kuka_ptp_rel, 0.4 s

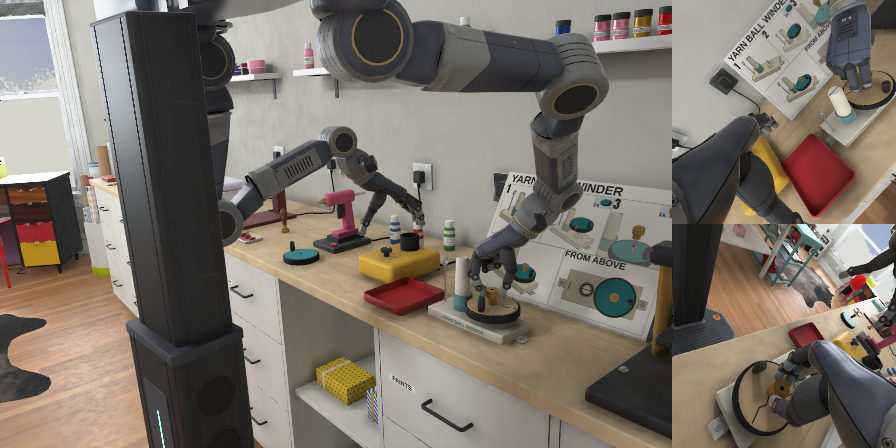R joints 26 75 -134 50 -26 58 60, 474 -159 88, 0 0 -100, -41 91 0, 19, tips 17 29 124, 24 64 126, 6 63 125, -10 43 56, -22 41 51. L joints -13 2 -5 109 2 -74 -3, 435 75 186, 0 0 -100, -94 35 0, 96, tips 15 26 115, 21 -120 115, 4 -121 116, -13 -121 113, -28 -116 93. Torso joints 806. Base. Camera -427 -718 522, 64 73 -26, 74 -67 -6

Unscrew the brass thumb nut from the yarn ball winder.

R: PTP_REL {A1 -15.14, A2 -5.19, A3 7.68, A4 -19.23, A5 -18.77, A6 25.38, A7 -27.91}
R: GRIP(3.8)
R: SET_thumb({thumb_x -0.2, thumb_y 0.9, thumb_z -0.4})
R: SET_index({index_x 0.7, index_y -1.3, index_z -0.2})
R: SET_middle({middle_x -0.1, middle_y -1.2, middle_z -0.9})
L: PTP_REL {A1 -0.09, A2 0.02, A3 -0.10, A4 0.08, A5 -0.15, A6 -0.10, A7 0.17}
